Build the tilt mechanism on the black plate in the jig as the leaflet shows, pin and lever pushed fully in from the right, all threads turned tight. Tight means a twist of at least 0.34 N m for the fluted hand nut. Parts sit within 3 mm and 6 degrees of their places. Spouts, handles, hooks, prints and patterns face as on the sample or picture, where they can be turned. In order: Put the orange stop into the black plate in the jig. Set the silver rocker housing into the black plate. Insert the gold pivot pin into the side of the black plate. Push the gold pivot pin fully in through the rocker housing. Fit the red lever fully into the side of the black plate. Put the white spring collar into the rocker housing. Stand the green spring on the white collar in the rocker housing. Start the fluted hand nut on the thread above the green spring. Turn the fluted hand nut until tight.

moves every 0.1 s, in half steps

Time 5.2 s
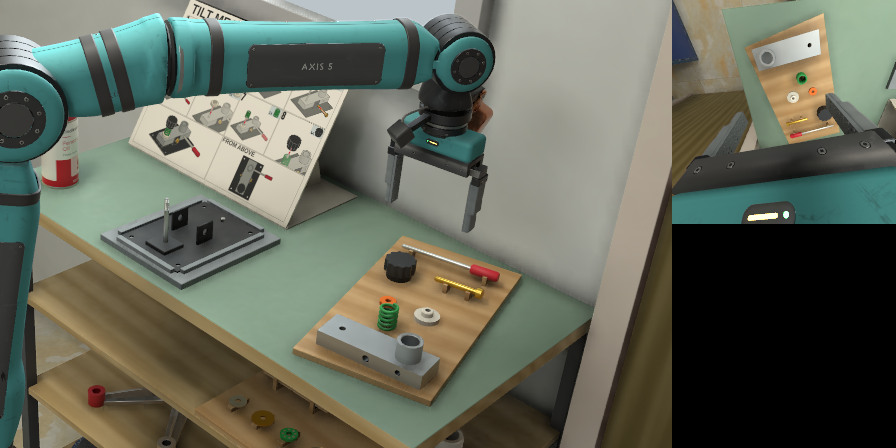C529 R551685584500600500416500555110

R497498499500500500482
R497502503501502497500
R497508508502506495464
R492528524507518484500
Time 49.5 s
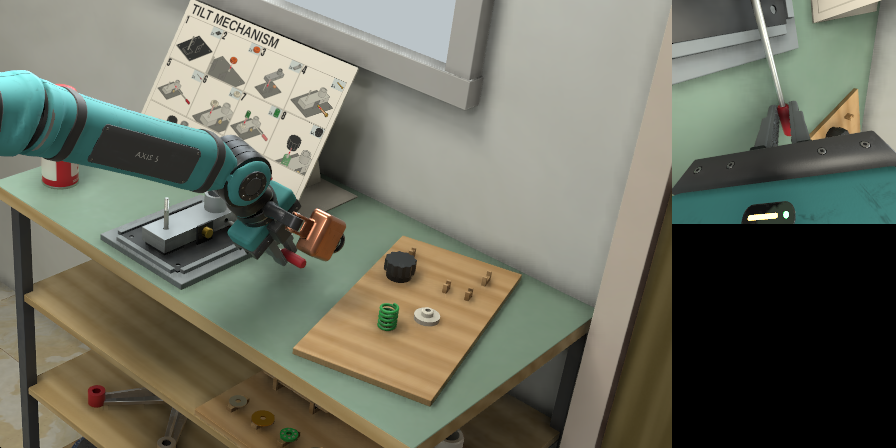C529 R504735633536583542555444562015

hold
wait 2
R498496501
R498496501503500501500
R495496504503498503500
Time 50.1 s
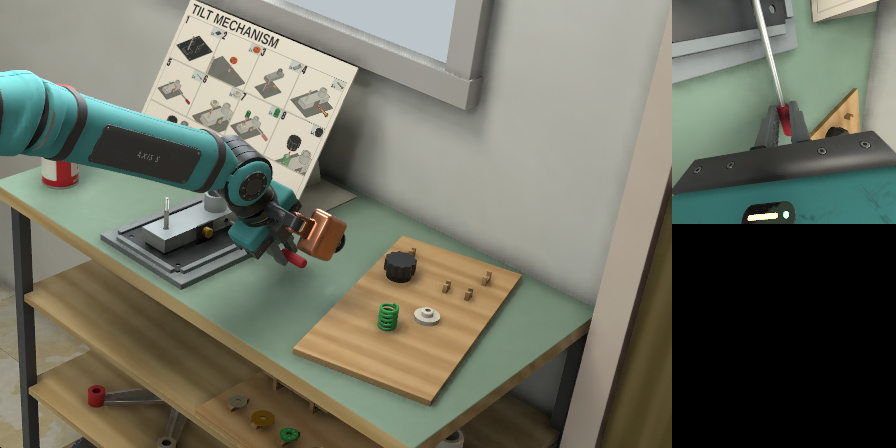C529 R504735633536583543555444562015

R491496506
R488496509
R485496510501500502500
R485498510
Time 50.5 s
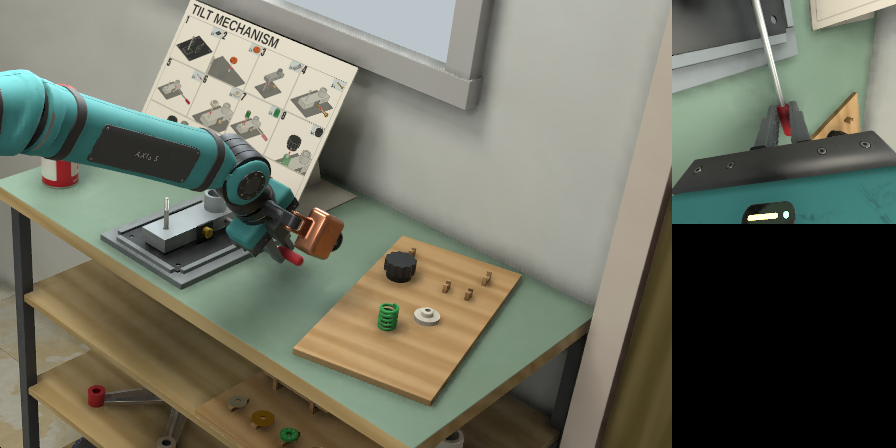C529 R503735634535583544555444562015

R487498510
R487498510
hold
hold
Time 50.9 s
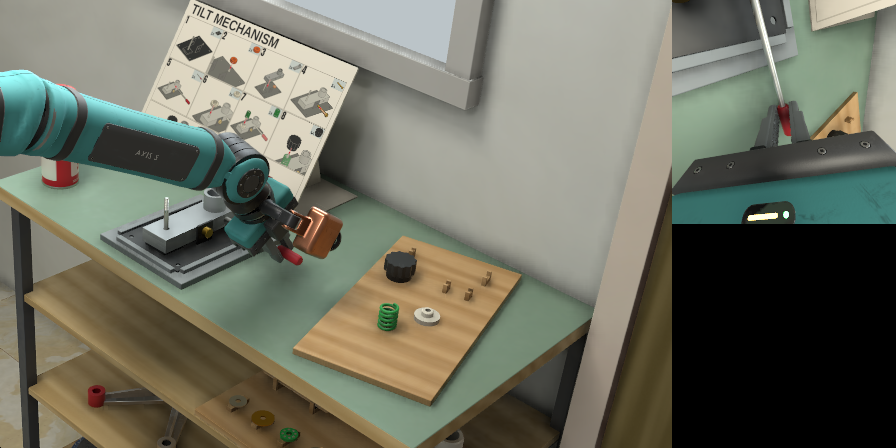C529 R502735635535583543556444562015

hold
hold
hold
R490498506
hold
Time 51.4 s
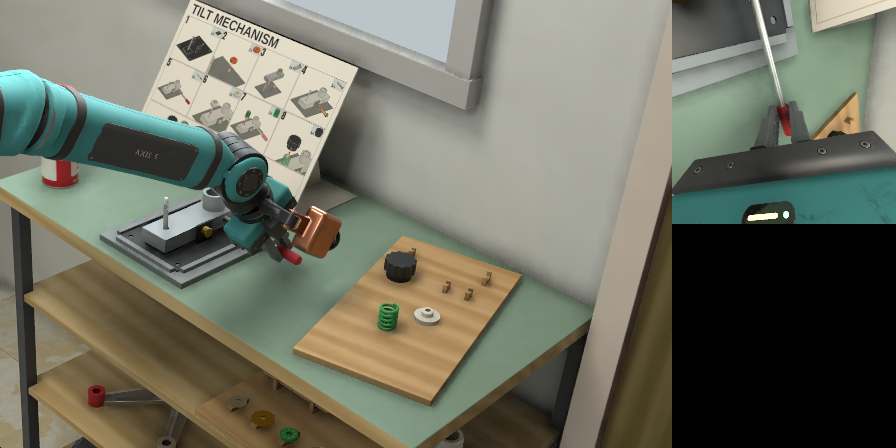C529 R502735635536583543556444562015

R491498506
R494498502
R501498497
R506498493500498500500
R510498492499498498500
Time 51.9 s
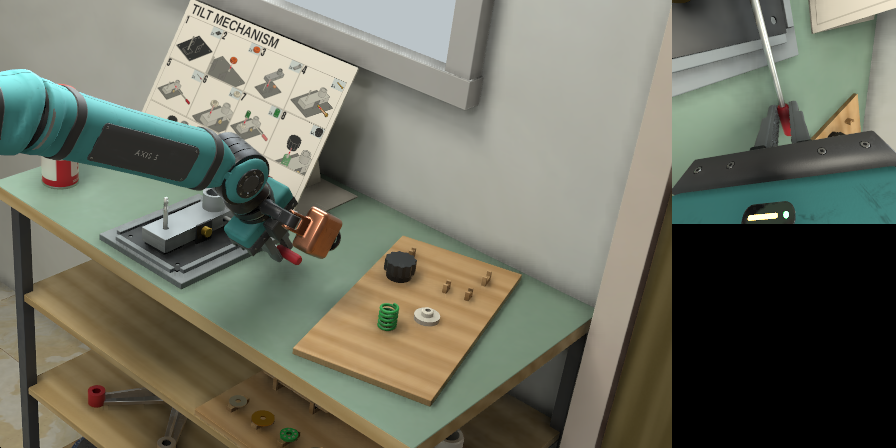C529 R502735635535583544555444562015

R510498494499498496500
R507498497499500496500
hold
R502498499497500499500
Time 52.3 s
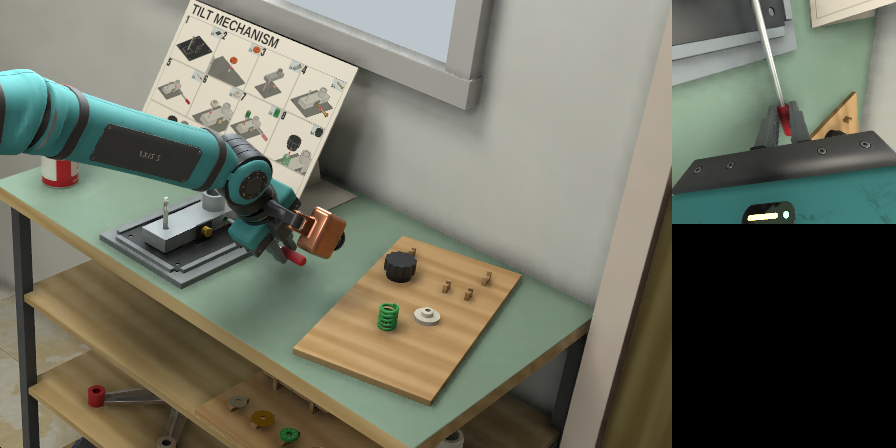C529 R504735634536583543554444563015

hold
hold
R497498499
hold
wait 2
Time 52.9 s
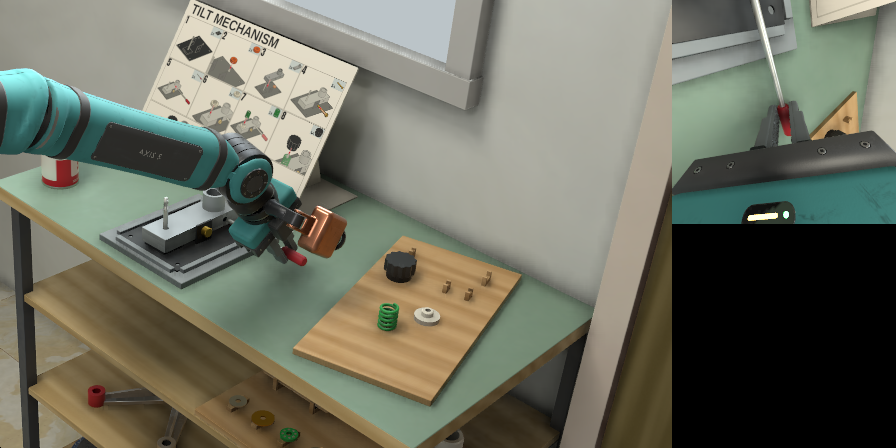C529 R504735634536583542554444563015

hold
R497496499502498499500
R494498502
R491498506
R488498509
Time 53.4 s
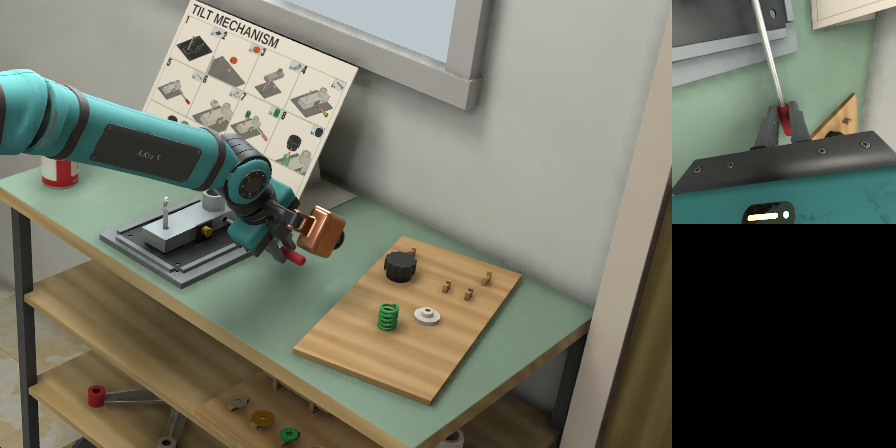C529 R503735635536583543553444563015

R485496510
R483496511
R485498510
R488498509
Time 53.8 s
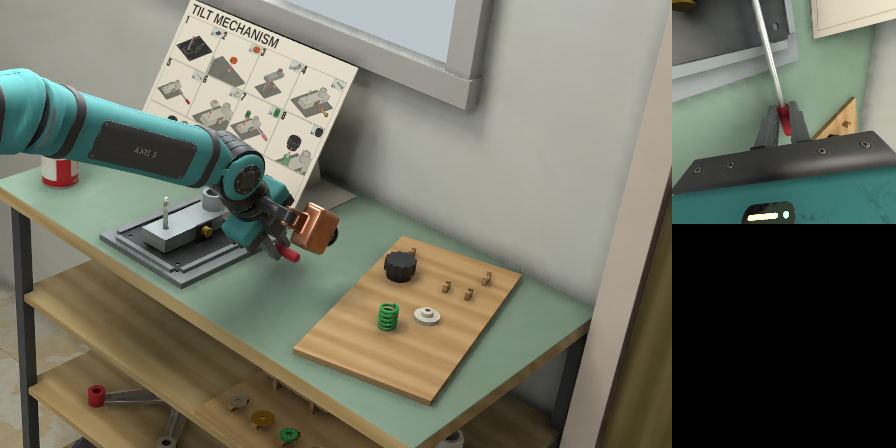C529 R501735637536583543553444563015

hold
hold
hold
R496496501
R493496503
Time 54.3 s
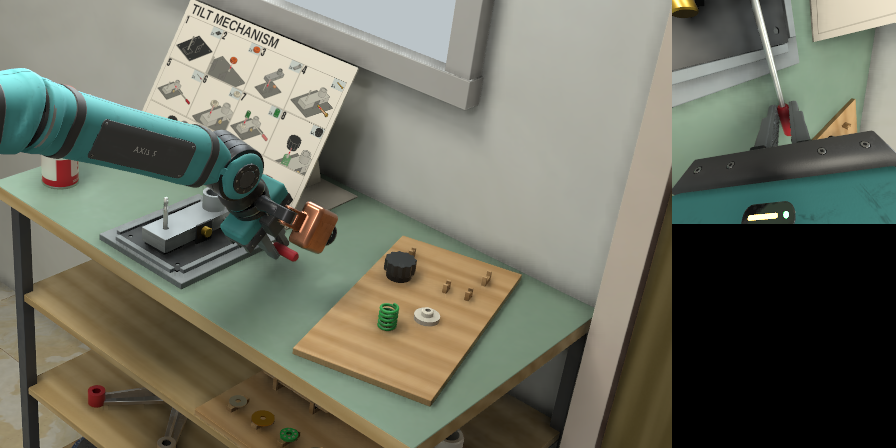C529 R500735638536583543553444563015

R486496508
R480498514
R471498520
R468498523
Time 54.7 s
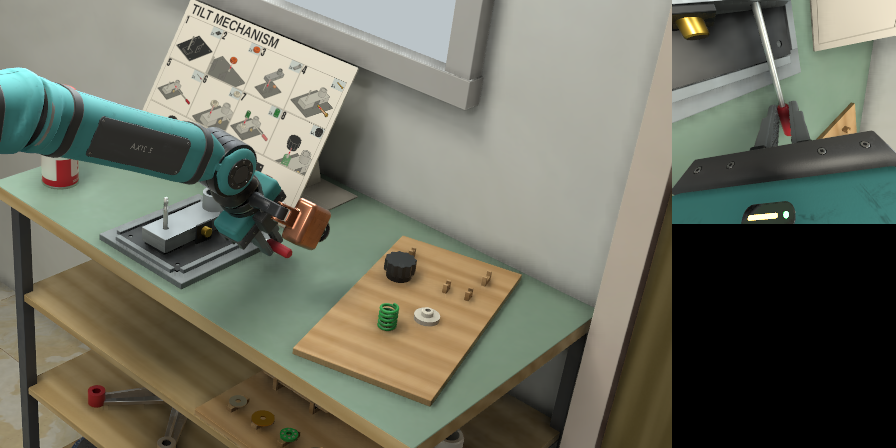C529 R497735640536583543553444563015

R468496523
R472496522
R479496517
R487498510
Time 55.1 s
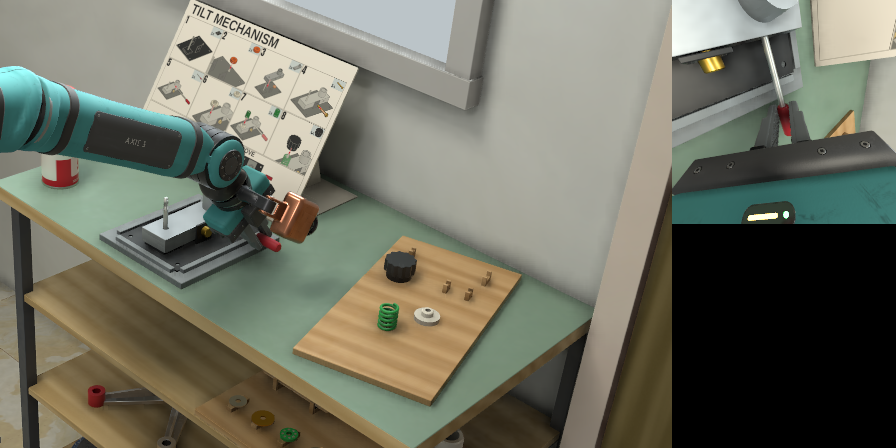C529 R493735643536583543553444564015

hold
hold
R496498500
R497496497500500500500
R500496496500502500500
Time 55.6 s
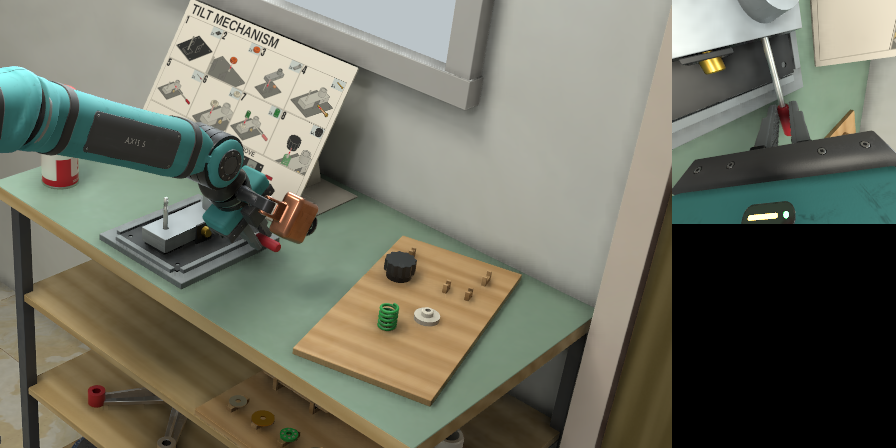C529 R493735643537583543553444563015

R500496494
hold
hold
R499498498500500500500
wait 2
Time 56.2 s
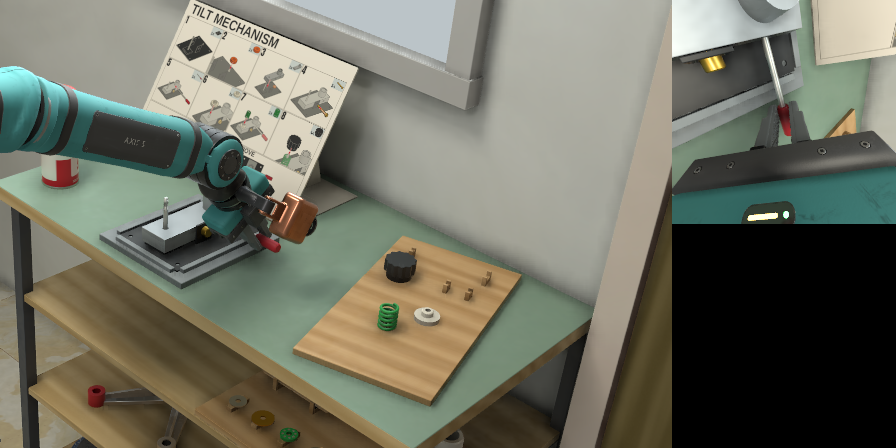C529 R493735643537583542554444563015

hold
R499496498500500500510
R499496498500500500507
hold
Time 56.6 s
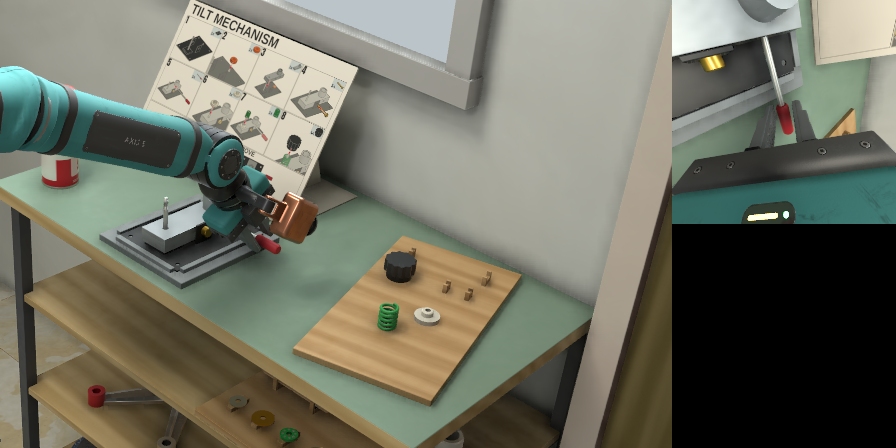C529 R493735643537583542554444563022

R499498498
R499496496
R498492494
R501482487499498498500
R508472476497496497500
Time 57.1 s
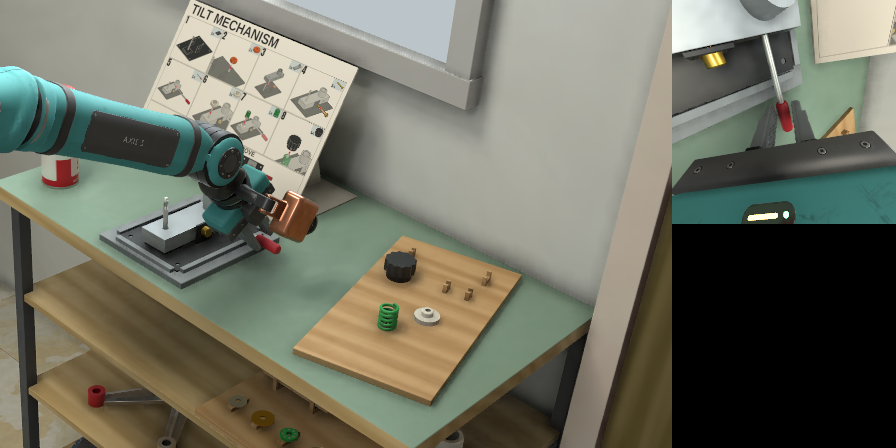C529 R493734642537583542553444564022

R530464462490488491500
R564462449482476481500
R601466439473462474507
R628470428466454468500
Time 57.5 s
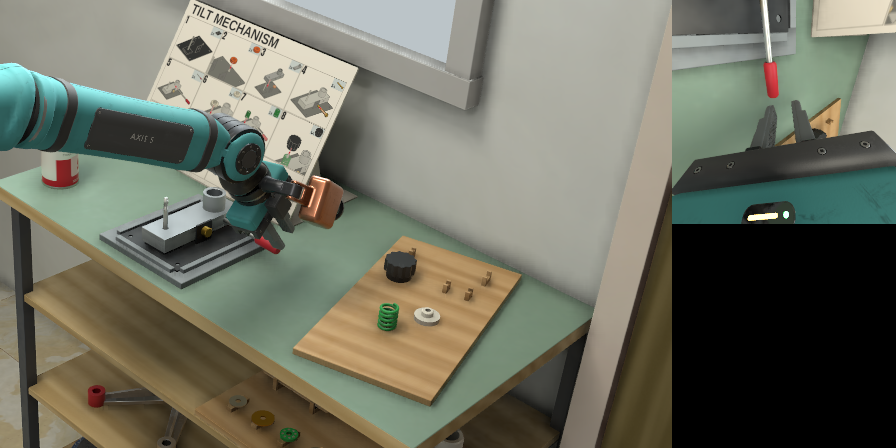C529 R502728635539583539540446574022

R645474421461448466500
R650476417457446463500
R652482416456444464500
R653484418456446464500
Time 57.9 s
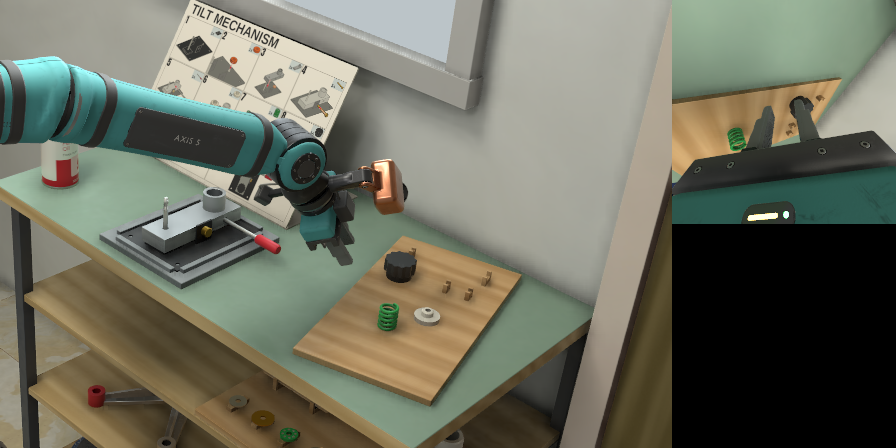C529 R531724619545584532499465594029

R651490419454446466500
R647496420456448470500
R627506430460454475500
R597516447469466480500
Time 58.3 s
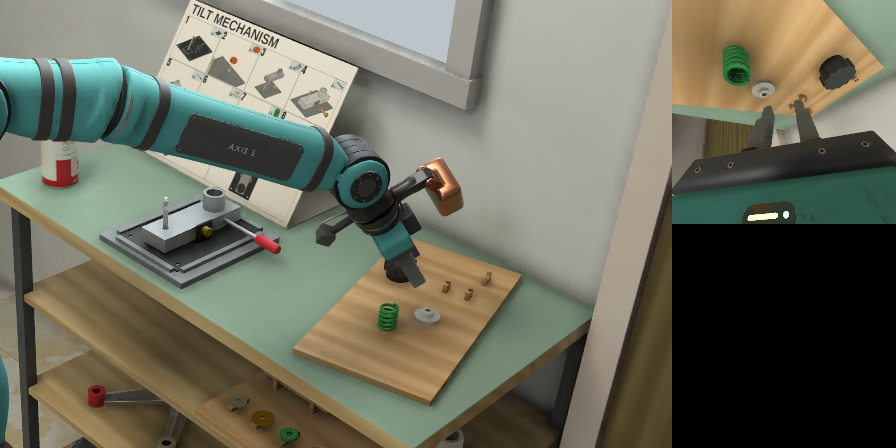C529 R555724607550583525466492594029

R560518468480478487500
R529516482
R510510494
R501504497499500498500
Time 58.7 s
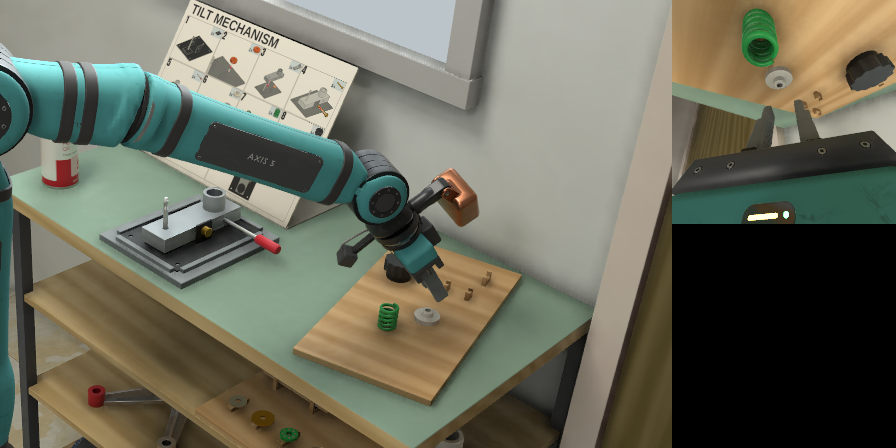C529 R561727603552582524459499591029

hold
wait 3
R496496500
hold
hold
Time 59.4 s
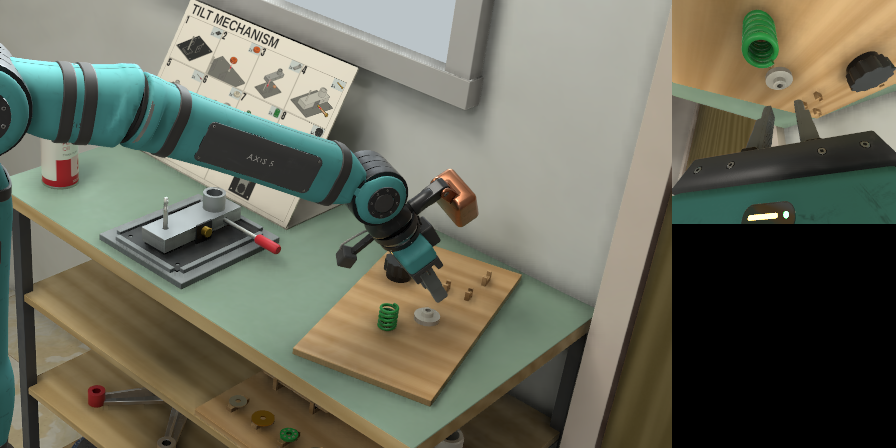C529 R561727603552582523459500591029

R496500501
R496506501
R496518500
R496528500
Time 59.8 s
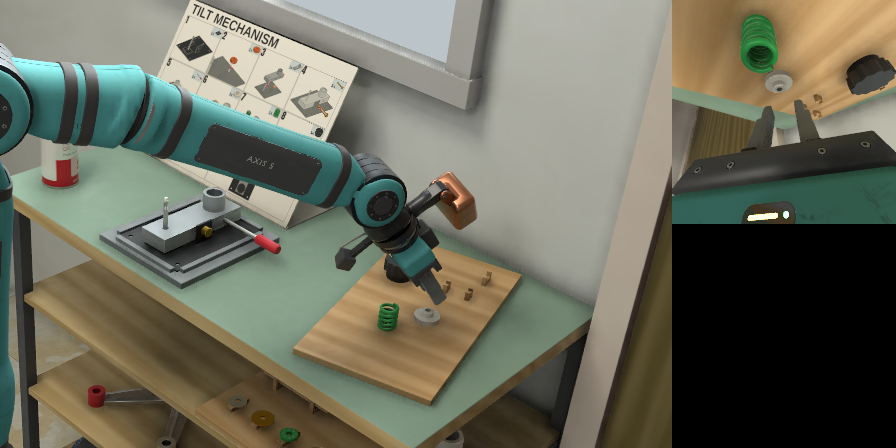C529 R561729604552582523459500591029

R497536499
R498536501
R498528501
R497518499
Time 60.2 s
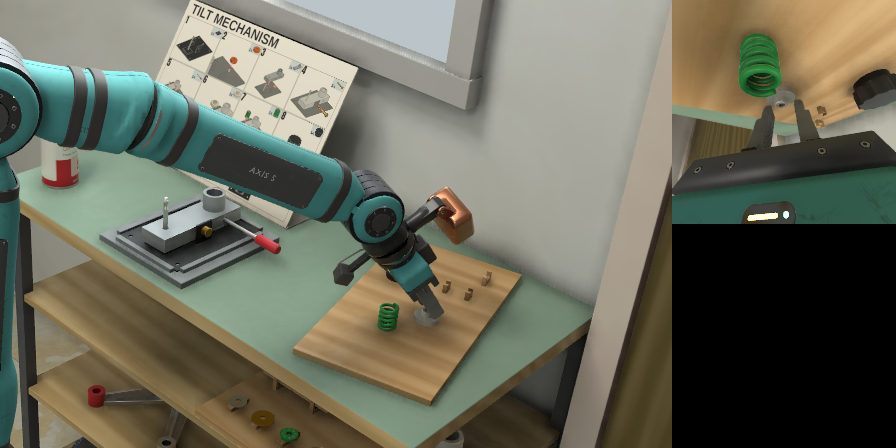C529 R561736604552582523459500591029

hold
hold
hold
R498496501499500498496
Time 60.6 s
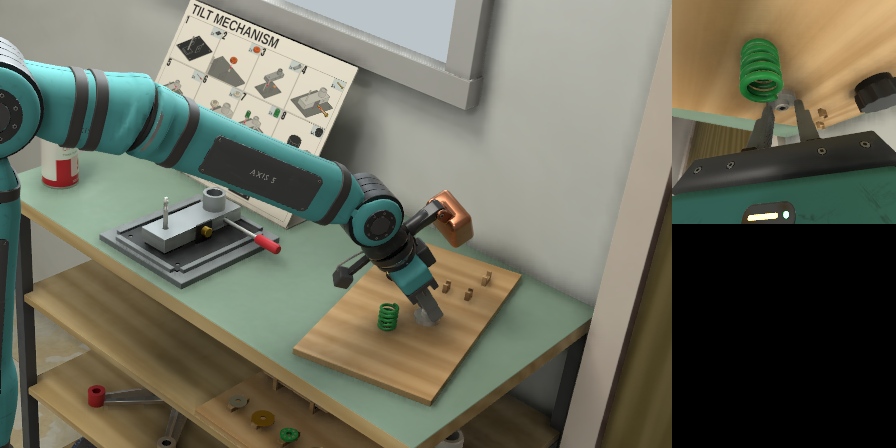C529 R561736604552582523459500591029

hold
R498498501500500500496
R497498499
R497498499500500500496
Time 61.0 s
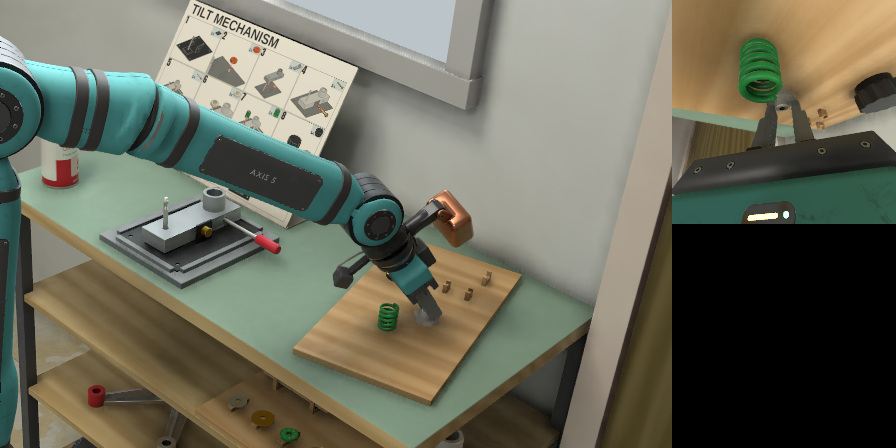C529 R561736604552582523459500591018

hold
R497496499500500500496
hold
R497496499500500500496
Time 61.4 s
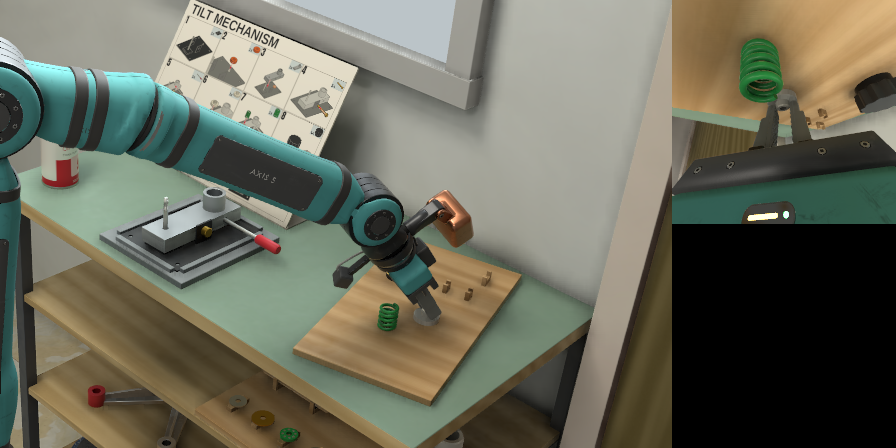C529 R561736604552582523459500591017

hold
R498498501499500498505
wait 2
R497496499
R497494499
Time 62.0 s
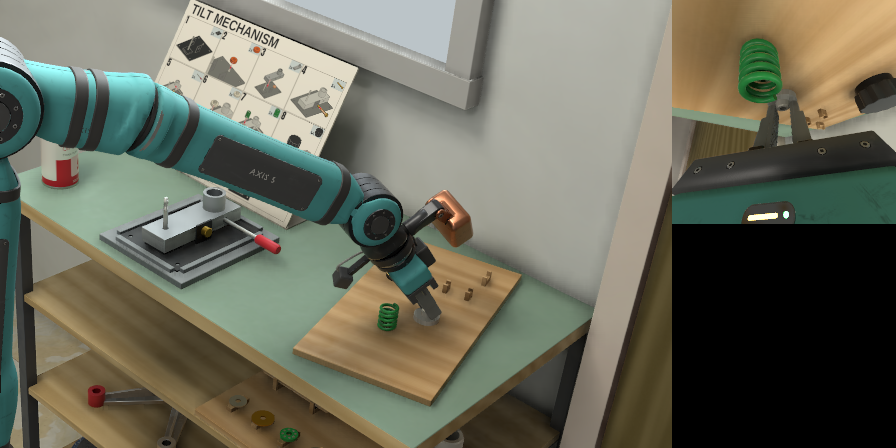C529 R561736604553582523459500591017

R497490499
R488482503500498500500
R471474509499496503500
R439468520499490503500
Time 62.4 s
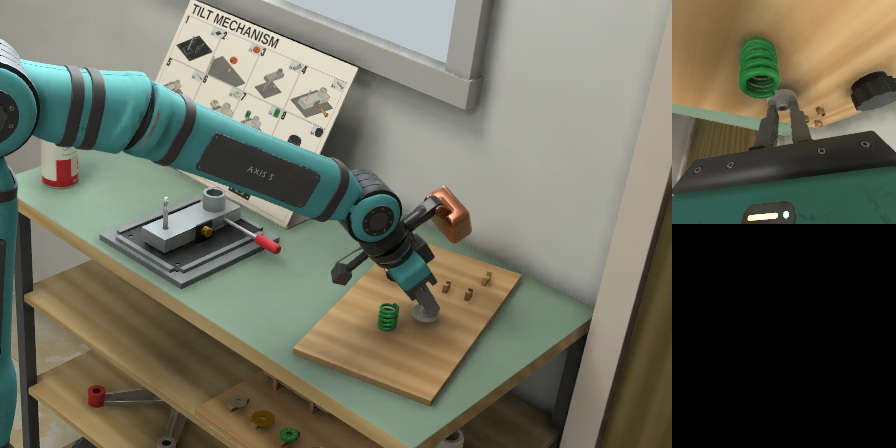C529 R559734604552582523459500591017

R402466534499482503500
R368466546499474503500
R344466553499470503500
R337464556498468505500
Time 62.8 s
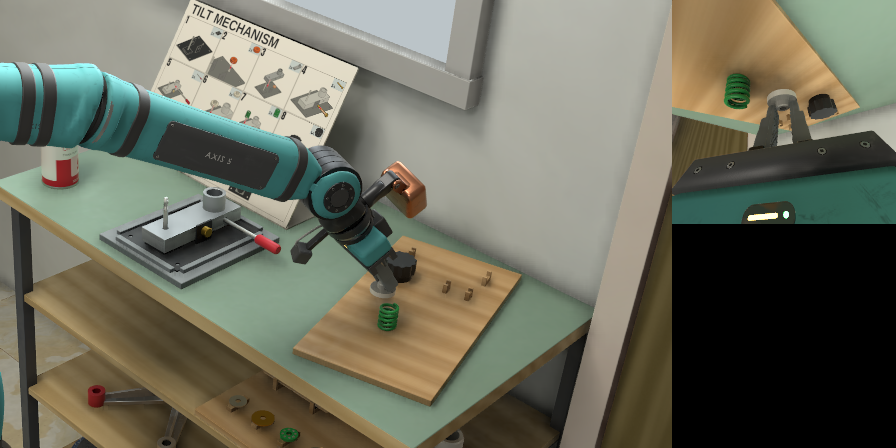C529 R543730610549583528449501586017

R333462557500468504500
R334458559500468504500
R333458557501468502500
R335456556501468502500
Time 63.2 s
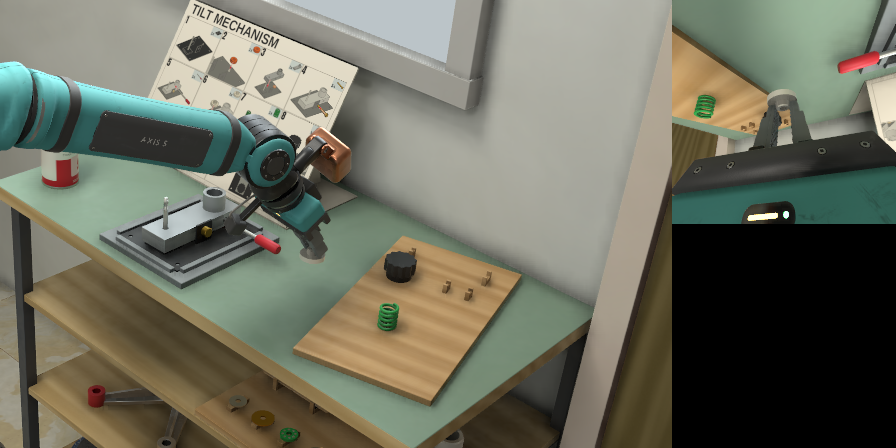C529 R512722621541584536433501574017

R335456556503468501500
R336454558503466501500
R335454556503466501500
R337454556504468500500
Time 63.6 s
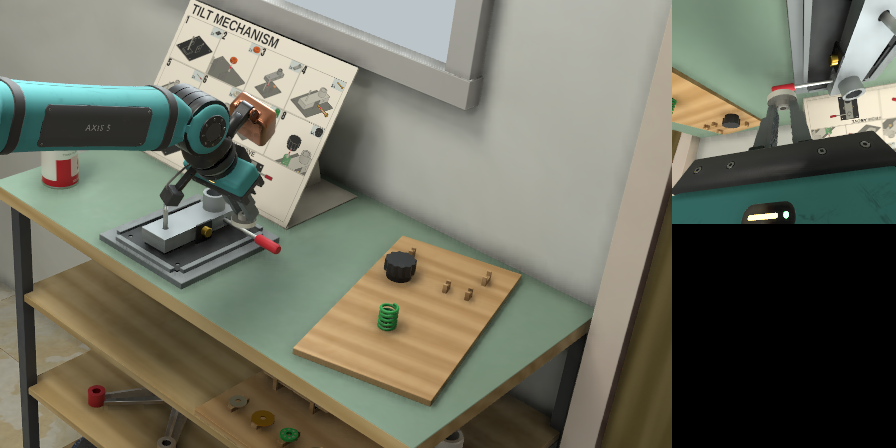C529 R484715631534584543420501560017

R341456554504470500500
R360466549504472500500
R390482537504478500500
R428494524503486501500
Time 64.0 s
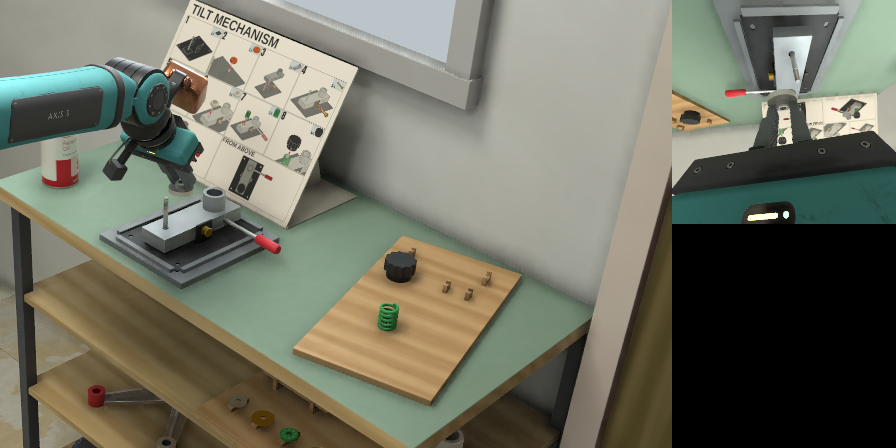C529 R459709640527582550411501546017

R462502513503492501500
R485504506
hold
hold
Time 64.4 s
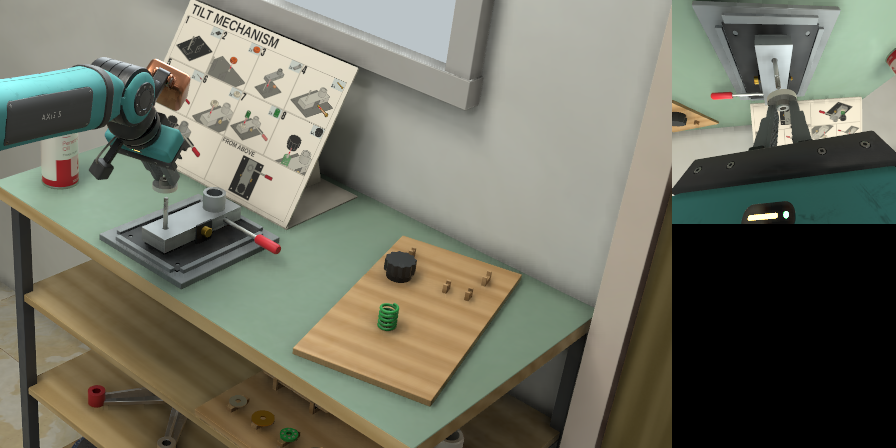C529 R454710641525582552410500543017

hold
hold
R499498498
hold
R501498497
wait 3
R501500497
R501504497
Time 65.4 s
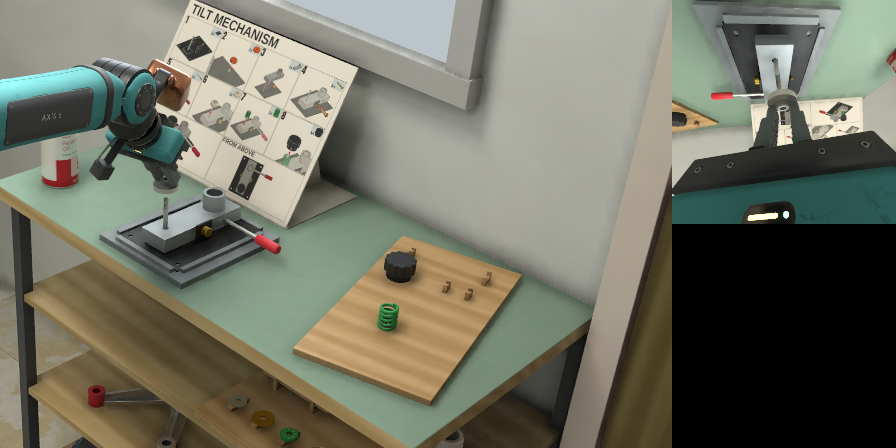C529 R455710641525582552410500543017

R501510497
R501516497499500498500
R499522498
R499524498
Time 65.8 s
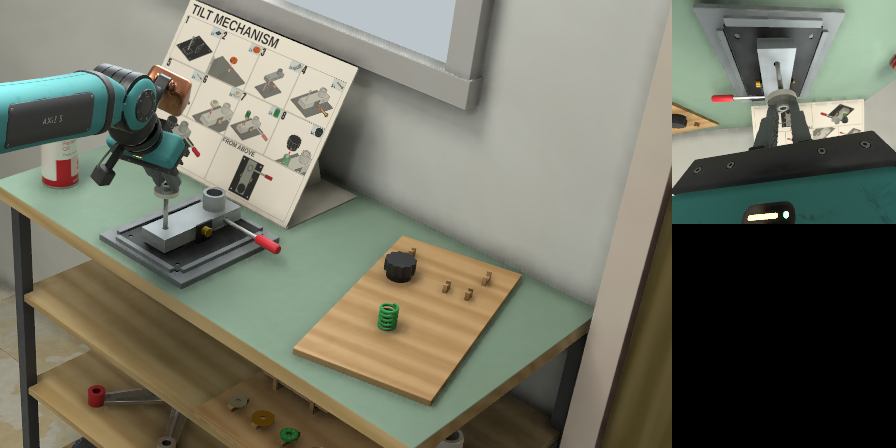C529 R455712641525582552410501543017

R499524498
R499524498
R499534498
R499546498
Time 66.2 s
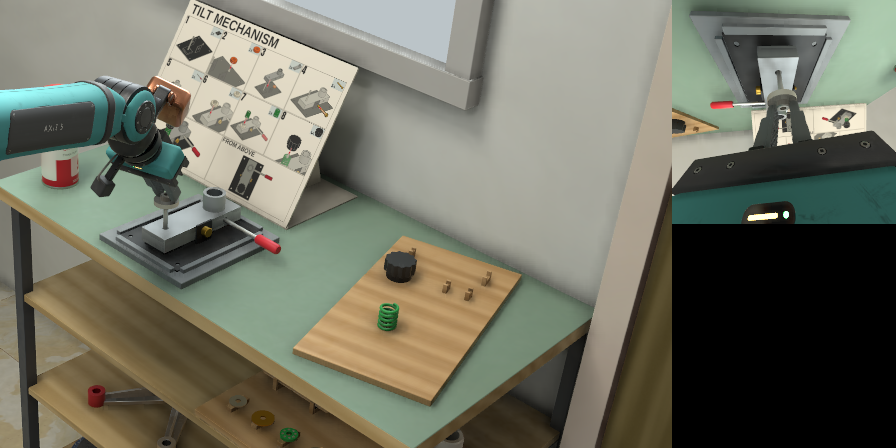C529 R455717641525582551410501543017

R499554498
R499552498
R499538498
R499524498
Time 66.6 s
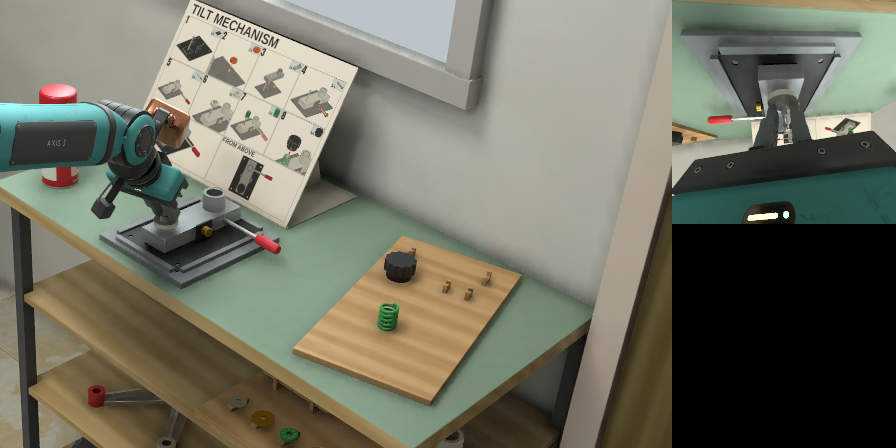C529 R455727641525582551410501543017

hold
hold
hold
R499500498498500501511
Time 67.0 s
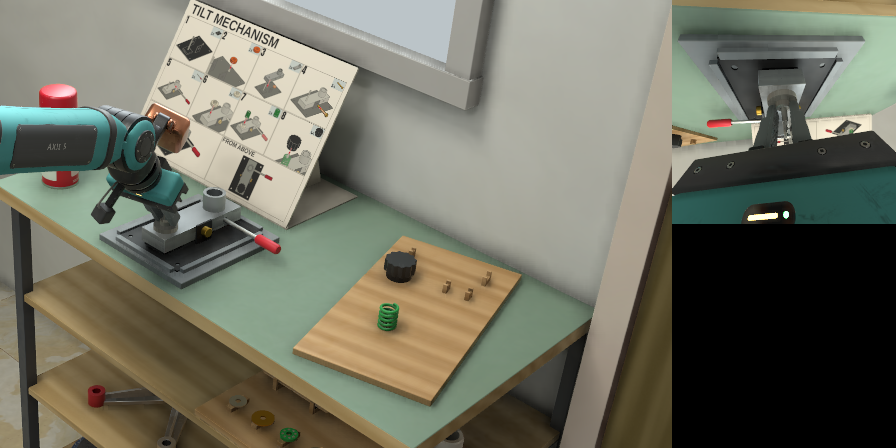C529 R455728641525582551410501543017

hold
R499498498
hold
R499496498
R496492495
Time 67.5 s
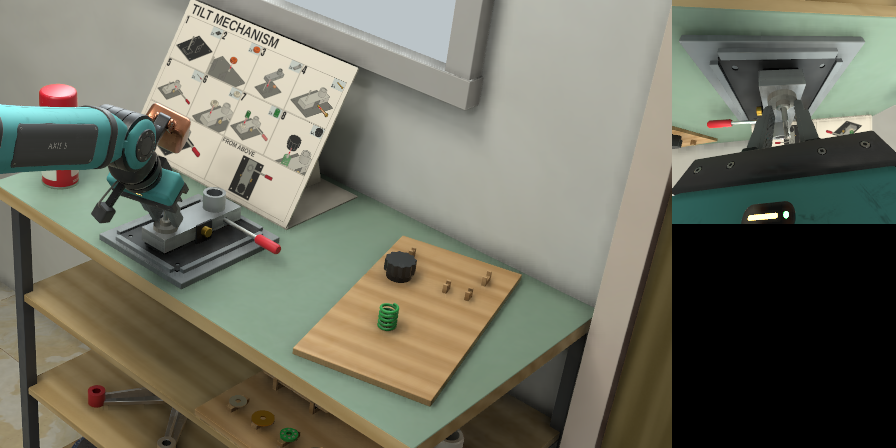C529 R455728641525583551410501543028

R494482490
R489458477
R489438461
R505428447500506500500
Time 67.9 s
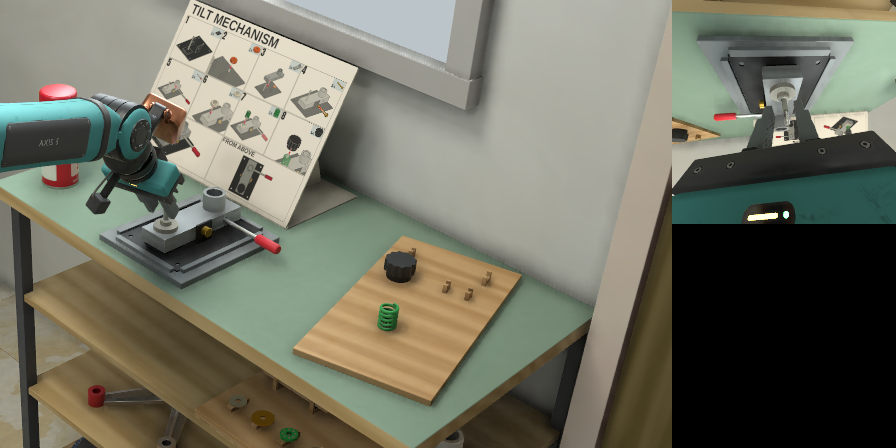C529 R454721637525582551410501543028

R530436434499512503500
R574464430497520503500
R611490426497526503506
R642512429496532501500
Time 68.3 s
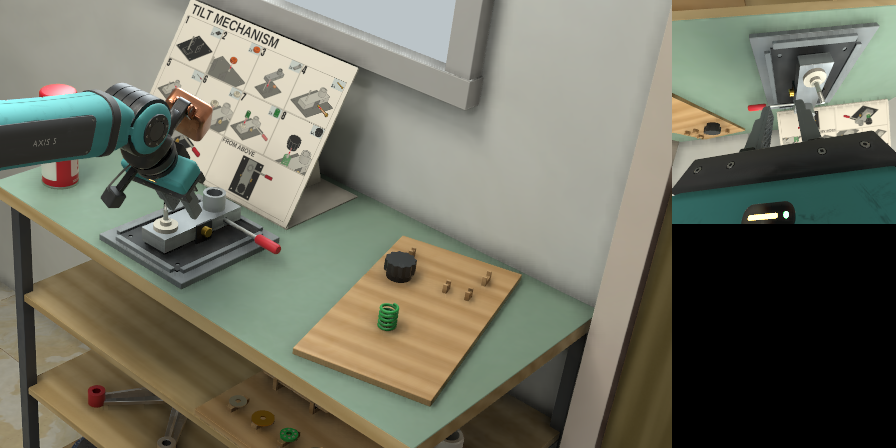C529 R466715625529583547415499553034

R656522432496536501509
R663524434496538501500
R666524437496538500500
R666520437497538499500
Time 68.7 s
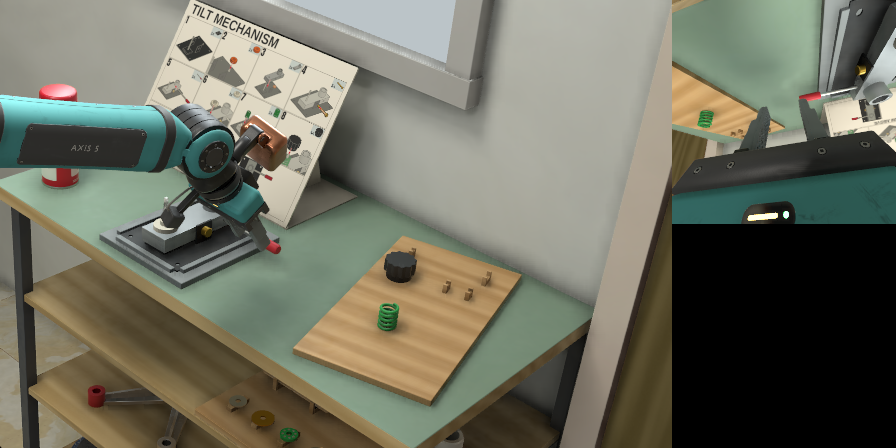C529 R494719614537585538429499570041

R667518438499536496500
R667516438499536496500
R667514438500536496500
R661512441500536496500
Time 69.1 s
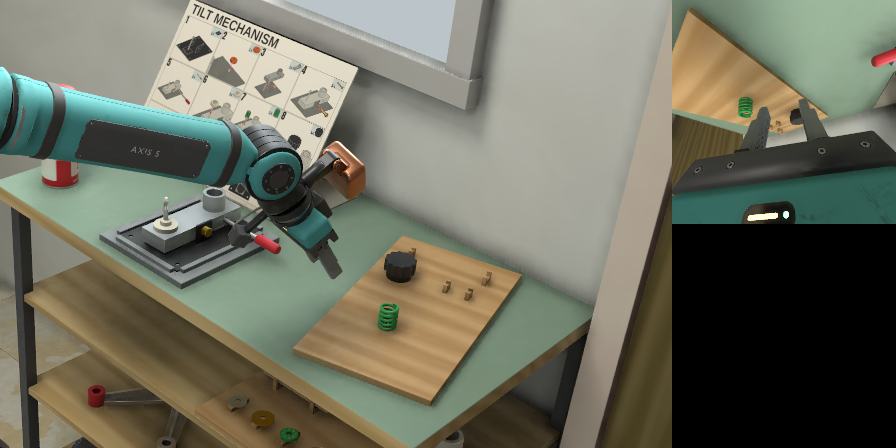C529 R523722604545584530445500583041

R652512444502534495500
R624518453500528496500
R589522465500522496500
R550520478
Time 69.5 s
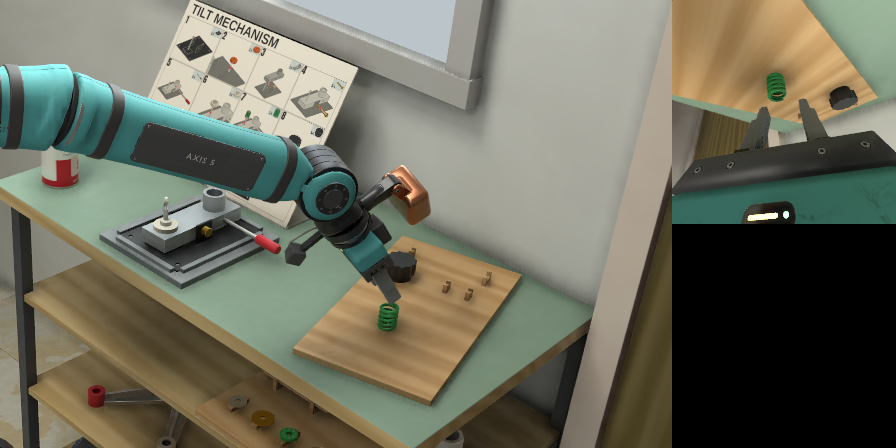C529 R543725596550583523459500591041

R522514491
R506508498
hold
hold
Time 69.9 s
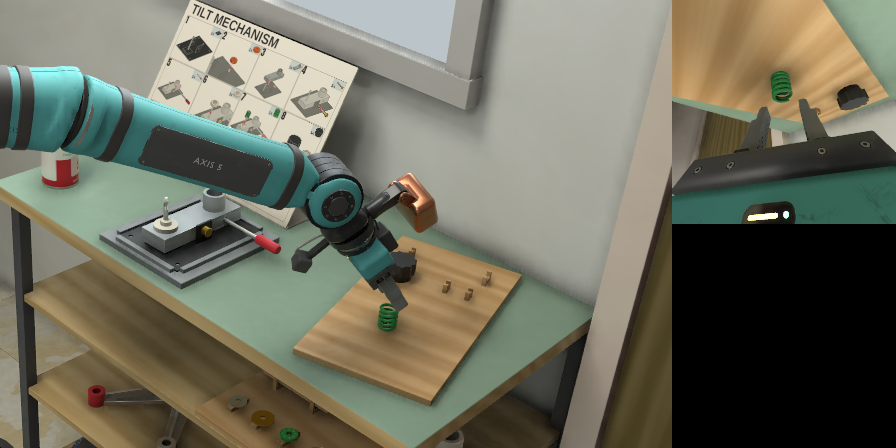C529 R545727595551583522460500592041

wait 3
R497496499
hold
hold
R496500501
R496506501
R496518501
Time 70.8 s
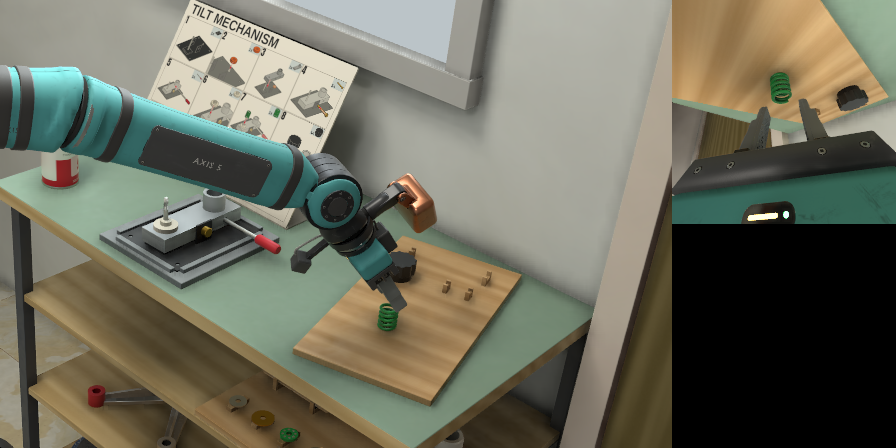C529 R544727596551583522460500592041

R497528499
R497536499
R497538499502500499500
R497528499
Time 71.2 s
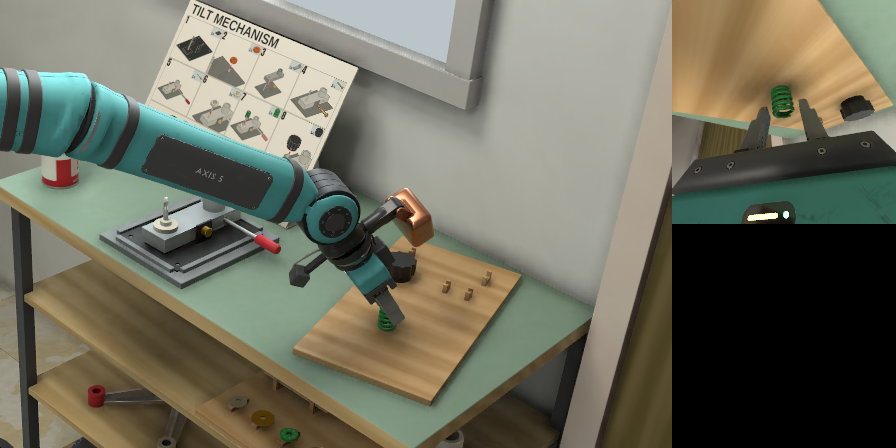C529 R544733596551583522460500592041

R497516499
R497504499
hold
hold
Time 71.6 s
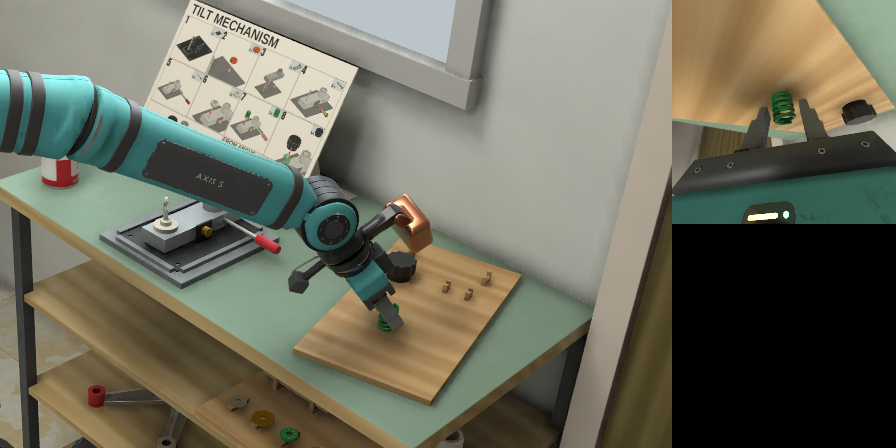C529 R544735596551583523460500592041

R497498499500500500496
hold
R498498501500500500496
hold
